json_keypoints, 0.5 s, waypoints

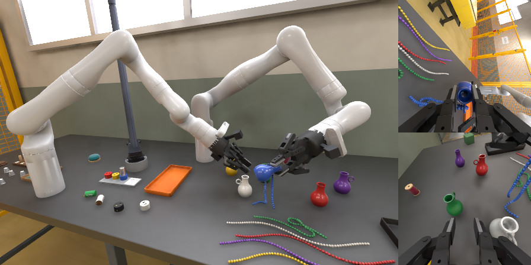R 344 372 80, 40 65 -65, 75 -64 -18, 34. L 514 374 152, 4 -94 -35, -20 -35 91, 24. Camera 883 -5 397, -90 34 -28, 36 93 -5
{"right": {"points": [295.6, 293.8, 157.9, 323.7, 388.9, 85.1, 363.9, 354.4, 75.5]}, "left": {"points": [509.0, 486.4, 193.6, 509.9, 366.5, 171.4, 518.6, 381.8, 131.6]}}

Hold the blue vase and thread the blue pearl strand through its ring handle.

{"right": {"points": [278.2, 296.8, 172.2, 306.2, 392.0, 99.6, 346.4, 357.6, 89.9]}, "left": {"points": [496.0, 467.0, 261.4, 512.8, 370.4, 191.6, 519.0, 383.5, 177.8]}}
